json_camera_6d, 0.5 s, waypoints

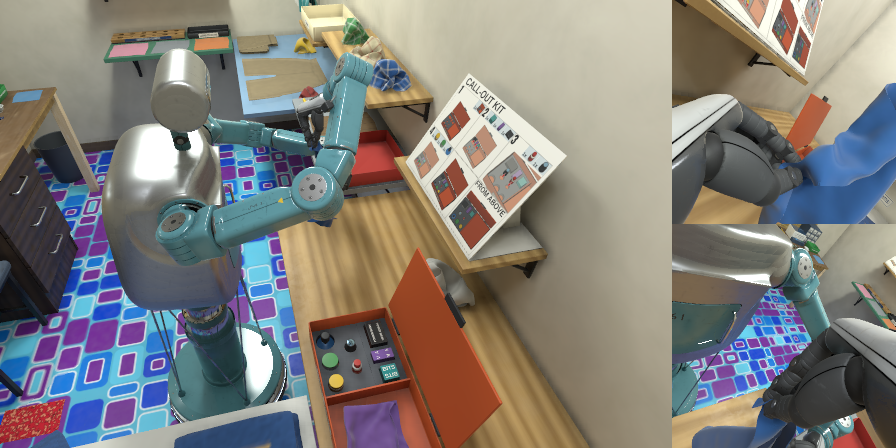R -63 -209 1065, -5 79 61, -77 -42 48, 0, tips 13 39 125, 21 45 124, 4 48 126. L -14 -114 1291, -34 69 -64, -94 -22 26, 0, tips 16 -44 122, 22 -58 126, 4 -54 124. Base. Camera 1012, 0 -75 -66
{"right": {"position": [-0.063, -0.209, 1.065], "rotation": [-0.632, 0.449, -0.631, -0.773, -0.418, 0.477], "gripper": 0.000, "thumb": [0.013, 0.039, 0.125], "index": [0.021, 0.045, 0.124], "middle": [0.004, 0.048, 0.126]}, "left": {"position": [-0.014, -0.114, 1.291], "rotation": [-0.036, -0.690, -0.723, -0.939, -0.225, 0.261], "gripper": 0.000, "thumb": [0.016, -0.044, 0.122], "index": [0.022, -0.058, 0.126], "middle": [0.004, -0.054, 0.124]}, "base": [0.000, 0.000, 0.000]}

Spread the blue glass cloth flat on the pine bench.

{"right": {"position": [-0.063, -0.209, 1.064], "rotation": [-0.631, 0.451, -0.631, -0.774, -0.416, 0.477], "gripper": 0.000, "thumb": [0.019, 0.070, 0.111], "index": [0.018, 0.029, 0.115], "middle": [0.005, 0.037, 0.120]}, "left": {"position": [-0.014, -0.114, 1.291], "rotation": [-0.036, -0.690, -0.723, -0.939, -0.225, 0.261], "gripper": 0.017, "thumb": [0.015, -0.030, 0.124], "index": [0.021, -0.062, 0.126], "middle": [0.004, -0.062, 0.125]}, "base": [0.000, 0.000, 0.000]}
